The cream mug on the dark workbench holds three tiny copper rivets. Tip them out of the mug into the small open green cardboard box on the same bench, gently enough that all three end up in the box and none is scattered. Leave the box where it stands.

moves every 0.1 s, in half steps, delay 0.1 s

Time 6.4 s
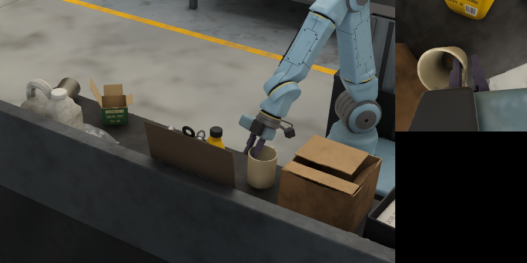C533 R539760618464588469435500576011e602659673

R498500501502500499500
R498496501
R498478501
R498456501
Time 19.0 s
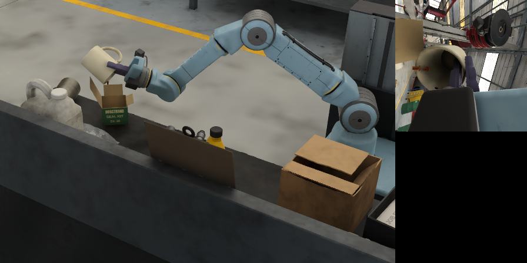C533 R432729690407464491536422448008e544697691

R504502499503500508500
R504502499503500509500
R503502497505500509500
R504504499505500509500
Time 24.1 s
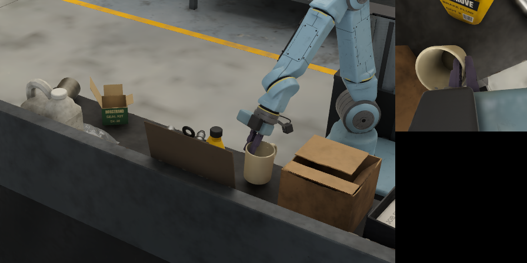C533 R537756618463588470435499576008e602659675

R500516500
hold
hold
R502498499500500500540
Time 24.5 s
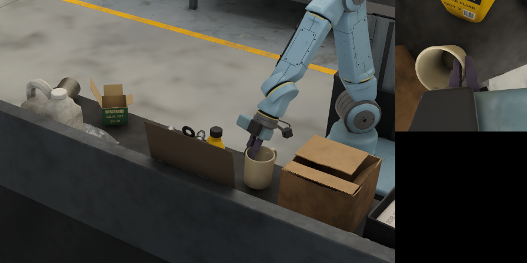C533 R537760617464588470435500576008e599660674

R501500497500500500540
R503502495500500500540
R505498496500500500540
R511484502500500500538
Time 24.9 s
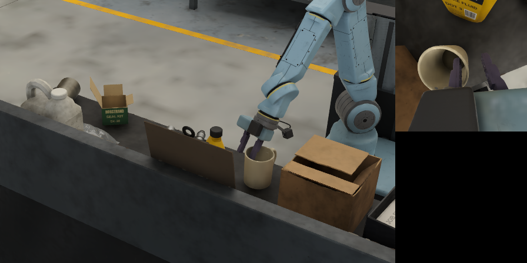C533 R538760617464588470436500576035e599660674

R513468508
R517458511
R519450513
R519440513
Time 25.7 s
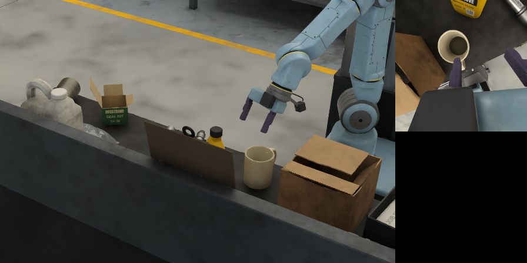C533 R545739621464588470436500577072e622657676

R508466504
R505482503
hold
hold
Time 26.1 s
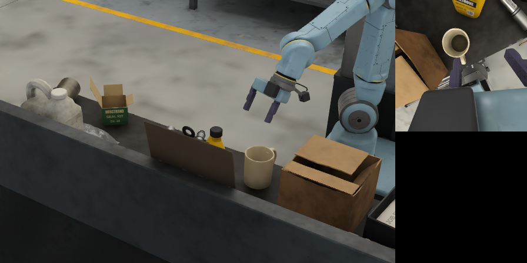C533 R547733622464588470436500577072e630657675

hold
hold
hold
hold
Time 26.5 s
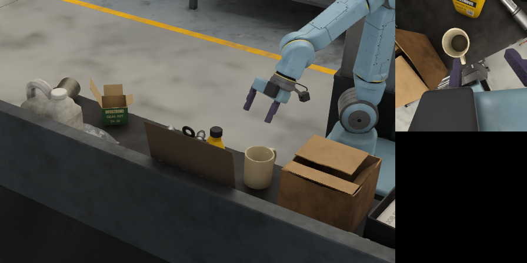C533 R547733622464589470436500577072e630657675

hold
hold
hold
hold
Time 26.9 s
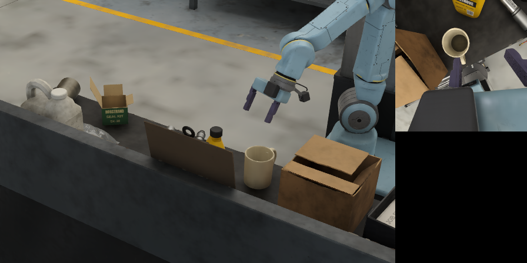C533 R547733622464589470436500577072e630657675

done
